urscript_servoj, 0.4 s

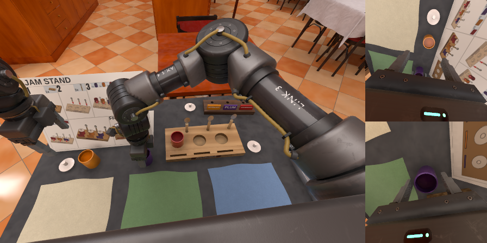R joints 97 -16 -108 95 -66 3 112, 388 109 53, 0 7 -100, 100 -3 0, 73. L joints 136 48 -128 136 -68 19 -100, 390 321 212, 1 0 -100, 100 -3 1, 80. Torso joints 658. Base. Head -7 53. Camera 124 -9 586, 60 -7 -80, -12 -99 0
servoj([1.6922, -0.2722, -1.8874, 1.6627, -1.1455, 0.0592, 1.9618]) # right
rq_move(87) # right
servoj([2.3662, 0.8303, -2.2293, 2.3663, -1.1837, 0.3292, -1.7388]) # left
rq_move(70) # left
set_torso([0.658])
set_base([0.000, 0.000, 0.0000])
set_head([-0.1208, 0.9192])

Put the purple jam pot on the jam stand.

servoj([1.6912, -0.2701, -1.8881, 1.6651, -1.1452, 0.0576, 1.9618]) # right
rq_move(110) # right
set_base([0.000, 0.000, -0.0003])
